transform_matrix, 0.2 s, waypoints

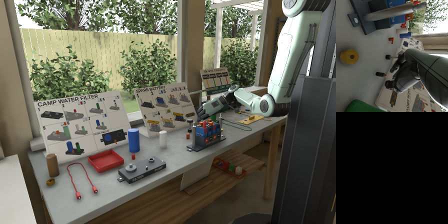R 163 -518 63, 23 -67 -71, 95 32 0, 17, tips 20 31 149, 20 81 150, 8 53 90, -14 48 80. Base. Camera 813 566 481, -35 -89 -28, -93 36 -1
matrix: -0.231 0.946 0.226 0.163 0.667 0.323 -0.671 -0.518 -0.708 -0.005 -0.706 0.063; gripper: 0.017; thumb: 0.020 0.031 0.149; index: 0.020 0.081 0.150; middle: 0.008 0.053 0.090; ring: -0.014 0.048 0.080
base: 0.000 0.000 0.000

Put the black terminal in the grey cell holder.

matrix: -0.231 0.946 0.226 0.164 0.667 0.323 -0.671 -0.518 -0.708 -0.004 -0.706 0.046; gripper: 0.018; index: 0.020 0.082 0.151; middle: 0.008 0.052 0.089; ring: -0.013 0.048 0.080
